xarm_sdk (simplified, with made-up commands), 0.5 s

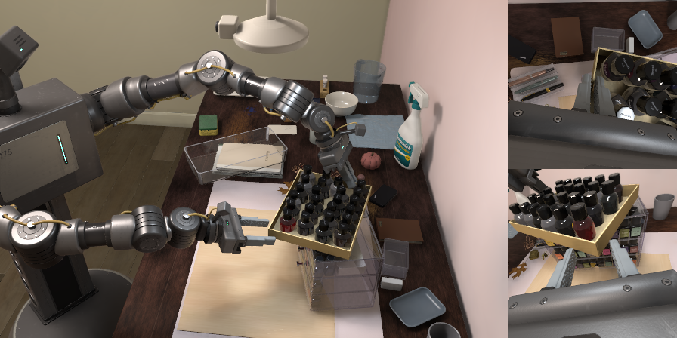R 698 306 200, 49 82 -28, 86 -52 0, 52. L 737 591 216, 49 20 -85, 38 -93 0, 7. Camera 1289 -299 1049, -57 55 -61, 69 72 -1
right.set_servo_cartesian([698.2, 306.4, 200.0, -179.5, -73.7, 58.5])
right.set_gripper_position(401)
left.set_servo_cartesian([736.7, 591.3, 215.9, -179.8, -32.1, 22.1])
left.set_gripper_position(56)

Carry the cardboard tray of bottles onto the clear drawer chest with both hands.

right.set_servo_cartesian([668.8, 255.9, 236.0, -179.9, -73.9, 60.0])
left.set_servo_cartesian([699.2, 581.8, 287.9, -179.8, -32.1, 23.1])
left.set_gripper_position(66)
